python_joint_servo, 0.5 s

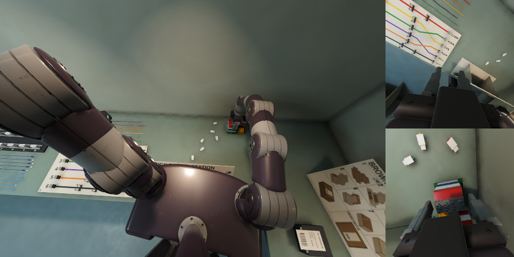R joints -3 81 6 50 -1 42 -94, 590 -164 89, 1 -1 -100, 99 12 1, 88. L joints 59 -5 17 124 0 44 -29, 201 417 403, 0 0 -100, 49 -87 0, 42. Torso joints 847. Base. Head 12 60. Camera 8 15 926, 49 10 -87, 21 -98 0
right.servo_j([-0.050, 1.417, 0.098, 0.878, -0.010, 0.741, -1.638])
right.gripper.move(0.088)
left.servo_j([1.025, -0.087, 0.294, 2.159, 0.002, 0.776, -0.511])
left.gripper.move(0.042)
torso.move(0.847)
base.move(0.000, 0.000, 0.000)
head.move(0.208, 1.047)

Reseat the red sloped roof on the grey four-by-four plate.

right.servo_j([-0.045, 1.089, 0.184, 1.169, -0.010, 0.695, -1.643])
